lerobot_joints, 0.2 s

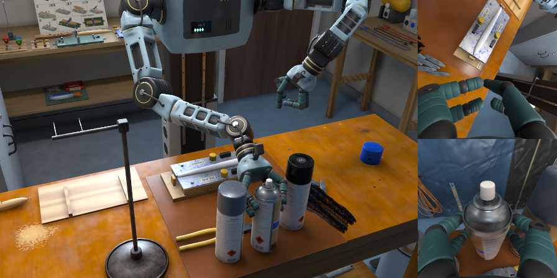R joints 37 5 -43 66 -29 -46 154, 715 -93 133, 92 -8 -38, -8 -100 0, 54, tips 19 -35 130, 19 35 131, -19 38 131, -19 -37 131. L joints 96 56 -105 112 -62 64 -100, 401 113 209, -19 -49 -85, -78 -45 43, 0, tips 1 -1 132, 19 -13 106, -19 -13 105, -19 13 106. Torso joints 854. Base. Camera 1375 -523 824, -77 32 -55, 37 93 2
{"right_j1.pos": 36.9, "right_j2.pos": 5.3, "right_j3.pos": -42.7, "right_j4.pos": 65.7, "right_j5.pos": -28.7, "right_j6.pos": -45.8, "right_j7.pos": 153.7, "right_grip.pos": 48, "right_thumb_x.pos": 18.8, "right_thumb_y.pos": -34.7, "right_thumb_z.pos": 130.1, "right_index_x.pos": 18.6, "right_index_y.pos": 35.2, "right_index_z.pos": 130.9, "right_middle_x.pos": -18.6, "right_middle_y.pos": 37.6, "right_middle_z.pos": 130.8, "right_ring_x.pos": -18.6, "right_ring_y.pos": -37.0, "right_ring_z.pos": 130.8, "left_j1.pos": 96.4, "left_j2.pos": 56.3, "left_j3.pos": -105.3, "left_j4.pos": 112.0, "left_j5.pos": -61.7, "left_j6.pos": 63.6, "left_j7.pos": -100.0, "left_grip.pos": 0, "left_thumb_x.pos": 1.2, "left_thumb_y.pos": -0.5, "left_thumb_z.pos": 132.2, "left_index_x.pos": 18.6, "left_index_y.pos": -13.0, "left_index_z.pos": 105.7, "left_middle_x.pos": -18.6, "left_middle_y.pos": -12.9, "left_middle_z.pos": 105.5, "left_ring_x.pos": -18.6, "left_ring_y.pos": 12.6, "left_ring_z.pos": 105.6, "t1.pos": 854.4, "forward.pos": 0.0, "left.pos": 0.0, "turn_left.pos": 0.0}

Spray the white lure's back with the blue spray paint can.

{"right_j1.pos": 31.8, "right_j2.pos": 9.1, "right_j3.pos": -42.9, "right_j4.pos": 80.5, "right_j5.pos": -27.4, "right_j6.pos": -53.5, "right_j7.pos": 148.7, "right_grip.pos": 35, "right_thumb_x.pos": 18.6, "right_thumb_y.pos": -1.5, "right_thumb_z.pos": 119.0, "right_index_x.pos": 18.6, "right_index_y.pos": -13.8, "right_index_z.pos": 108.1, "right_middle_x.pos": -18.6, "right_middle_y.pos": -14.0, "right_middle_z.pos": 107.9, "right_ring_x.pos": -18.6, "right_ring_y.pos": 13.1, "right_ring_z.pos": 108.9, "left_j1.pos": 95.3, "left_j2.pos": 57.9, "left_j3.pos": -104.9, "left_j4.pos": 112.2, "left_j5.pos": -59.8, "left_j6.pos": 62.1, "left_j7.pos": -99.3, "left_grip.pos": 0, "left_thumb_x.pos": 1.0, "left_thumb_y.pos": -0.7, "left_thumb_z.pos": 132.6, "left_index_x.pos": 18.6, "left_index_y.pos": -12.8, "left_index_z.pos": 105.6, "left_middle_x.pos": -18.6, "left_middle_y.pos": -12.8, "left_middle_z.pos": 106.1, "left_ring_x.pos": -18.6, "left_ring_y.pos": 12.5, "left_ring_z.pos": 105.9, "t1.pos": 854.5, "forward.pos": -0.1, "left.pos": -0.2, "turn_left.pos": 0.0}
